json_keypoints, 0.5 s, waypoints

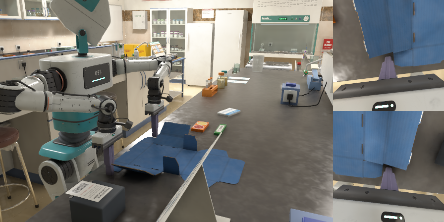R 378 -288 12, 0 0 -100, -1 -100 0, 0. L 378 120 12, 0 0 -100, 0 -100 0, 0. Base. Camera 938 -1097 544, -36 89 -29, 93 38 0
{"right": {"points": [378.0, -288.1, 132.0, 377.8, -278.1, 12.0, 377.7, -298.1, 12.0]}, "left": {"points": [378.0, 120.6, 132.0, 378.4, 110.1, 12.1, 378.4, 130.1, 12.0]}, "base": [0.0, 0.0, 0.000]}

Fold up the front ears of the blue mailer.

{"right": {"points": [376.0, -272.9, 137.0, 375.8, -262.5, 17.1, 375.6, -283.0, 17.0]}, "left": {"points": [375.3, 106.7, 137.0, 375.5, 96.0, 17.1, 375.6, 116.1, 17.0]}, "base": [0.1, 0.0, 0.000]}
